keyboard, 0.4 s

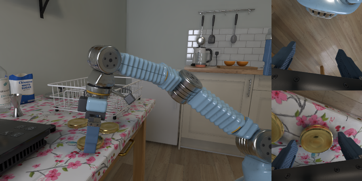R -120 224 442, -17 98 -3, 21 0 -98, 94. L 311 19 319, 0 100 0, 46 0 -89, 94. Camera 242, 0 19 98, 100 -2 0

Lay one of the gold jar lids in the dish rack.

R> x44
